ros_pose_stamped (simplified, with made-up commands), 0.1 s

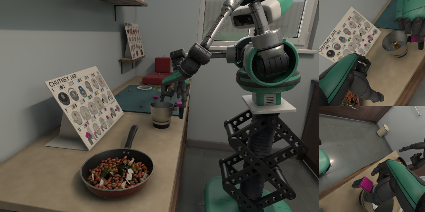R 411 130 940, 13 2 -99, -44 90 -4, 33, tips 15 14 124, 15 80 126, 6 44 74, -10 40 66, -22 39 59. L 432 337 983, 1 1 -100, -90 43 -1, 60, tips 15 4 124, 15 -98 125, 7 -43 74, -10 -40 66, -21 -40 60. Base. Camera 350 1173 1244, 15 -94 -32, -99 -17 3
right_pose: {position: {x: 0.4109, y: 0.1298, z: 0.9396}, orientation: {x: -0.229, y: 0.971, z: -0.006, w: 0.065}}
right_gripper: {position: 0.0333}
right_thumb: {thumb_x: 0.0151, thumb_y: 0.0140, thumb_z: 0.1241}
right_index: {index_x: 0.0148, index_y: 0.0805, index_z: 0.1256}
right_middle: {middle_x: 0.0058, middle_y: 0.0440, middle_z: 0.0740}
right_ring: {ring_x: -0.0099, ring_y: 0.0399, ring_z: 0.0660}
right_little: {little_x: -0.0217, little_y: 0.0388, little_z: 0.0595}
left_pose: {position: {x: 0.4323, y: 0.3366, z: 0.9828}, orientation: {x: -0.534, y: 0.845, z: 0.002, w: 0.008}}
left_gripper: {position: 0.0599}
left_thumb: {thumb_x: 0.0147, thumb_y: 0.0043, thumb_z: 0.1243}
left_index: {index_x: 0.0150, index_y: -0.0979, index_z: 0.1249}
left_middle: {middle_x: 0.0066, middle_y: -0.0433, middle_z: 0.0738}
left_ring: {ring_x: -0.0098, ring_y: -0.0403, ring_z: 0.0659}
left_little: {little_x: -0.0211, little_y: -0.0395, little_z: 0.0596}
base: {forward: 0.0000, left: 0.0000, turn_left: 0.000}

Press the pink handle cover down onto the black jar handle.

right_pose: {position: {x: 0.4010, y: 0.1204, z: 0.9401}, orientation: {x: -0.295, y: 0.945, z: -0.036, w: 0.137}}
right_gripper: {position: 0.0561}
right_thumb: {thumb_x: 0.0151, thumb_y: -0.0037, thumb_z: 0.1241}
right_index: {index_x: 0.0148, index_y: 0.0975, index_z: 0.1256}
right_middle: {middle_x: 0.0057, middle_y: 0.0441, middle_z: 0.0742}
right_ring: {ring_x: -0.0099, ring_y: 0.0399, ring_z: 0.0662}
right_little: {little_x: -0.0215, little_y: 0.0388, little_z: 0.0595}
left_pose: {position: {x: 0.4321, y: 0.3364, z: 0.9830}, orientation: {x: -0.535, y: 0.845, z: 0.003, w: 0.009}}
left_gripper: {position: 0.0598}
left_thumb: {thumb_x: 0.0147, thumb_y: 0.0052, thumb_z: 0.1243}
left_middle: {middle_x: 0.0066, middle_y: -0.0431, middle_z: 0.0734}
left_ring: {ring_x: -0.0098, ring_y: -0.0408, ring_z: 0.0657}
left_little: {little_x: -0.0218, little_y: -0.0396, little_z: 0.0591}
base: {forward: -0.0001, left: 0.0001, turn_left: 0.000}
